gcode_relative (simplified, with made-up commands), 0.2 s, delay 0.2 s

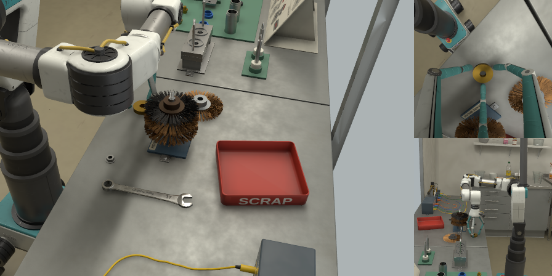R 341 122 16, 0 0 -100, 91 41 0, 59, tips 0 -36 199, 31 18 199, -31 18 200. Base. Camera 764 -742 767, -19 72 -67, 95 32 7

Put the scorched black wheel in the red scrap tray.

G91 G1 X-4.9 Y4.0 Z42.3 A0.0 B0.0 C0.0 S58.8
